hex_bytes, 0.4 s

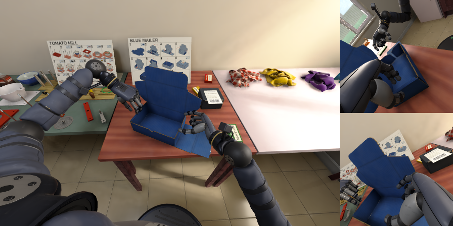R 58 400 328, -87 36 33, 33 -6 94, 47, tips 14 5 123, 15 89 124, 6 43 75, -10 40 66, -22 39 60. L -170 419 415, 17 99 3, -91 14 40, 26, tips 15 -27 124, 23 -68 125, 6 -67 125, -10 -40 66, -22 -39 60. Base. Camera 522, 0 73 69, 100 0 0

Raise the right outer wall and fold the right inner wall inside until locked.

7C67A76E19115187278248008008008008008008008008008008008008008008007FF7FE7F9800800800BA4800800800800800800800800800800800800800800800800800800
